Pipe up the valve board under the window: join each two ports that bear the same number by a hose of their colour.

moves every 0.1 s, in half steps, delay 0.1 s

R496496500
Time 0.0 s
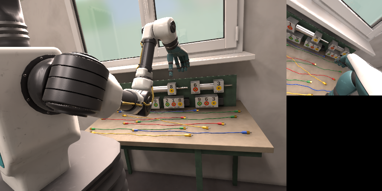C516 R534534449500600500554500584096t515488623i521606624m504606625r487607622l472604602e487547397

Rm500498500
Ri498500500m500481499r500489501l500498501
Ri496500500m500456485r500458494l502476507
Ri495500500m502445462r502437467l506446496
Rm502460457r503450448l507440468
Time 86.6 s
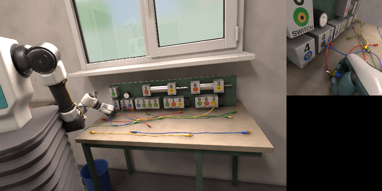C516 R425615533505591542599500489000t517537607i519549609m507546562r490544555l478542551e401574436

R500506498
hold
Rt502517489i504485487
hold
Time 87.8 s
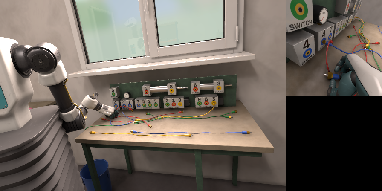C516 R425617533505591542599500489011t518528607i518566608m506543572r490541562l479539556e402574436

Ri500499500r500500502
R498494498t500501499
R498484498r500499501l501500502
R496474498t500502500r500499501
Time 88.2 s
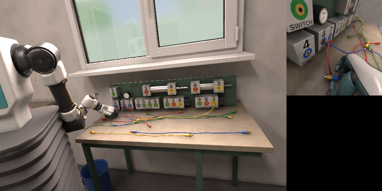C516 R425617533505591542599500489016t517525606i517568608m506543574r490541565l478539558e402574436

R492464496
R486458489
R479458485
R475464483
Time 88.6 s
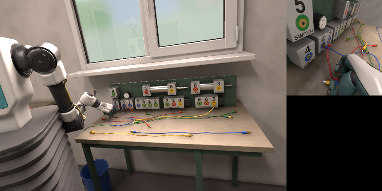C516 R423610532505591542599500489014t518526607i517568608m506543574r490540566l479539560e401574435

R477472485
R484480489
R494488494
hold
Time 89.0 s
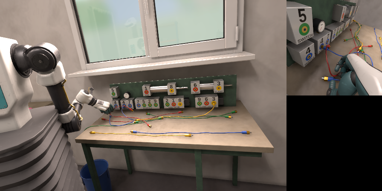C516 R420606530505591542599500489014t518526607i517568608m506543574r490540566l479539560e397575433

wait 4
R500498500
hold
hold
hold
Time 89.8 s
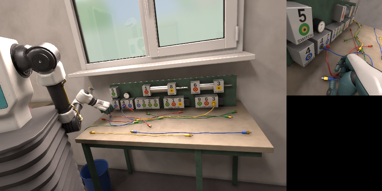C516 R420606530505591542599500489014t518526607i517568608m506543574r490540566l479539560e397575433

R500508502498496500500
R504520504498494500500
R506534508496492500500
R506538508496490500500
R504536506
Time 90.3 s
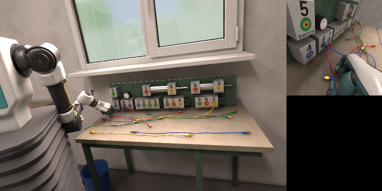C516 R420610531503591541600500492014t518526607i517568608m506543574r490540566l479539560e399575434

R502528502498496500500
R500518500
R498512498
hold
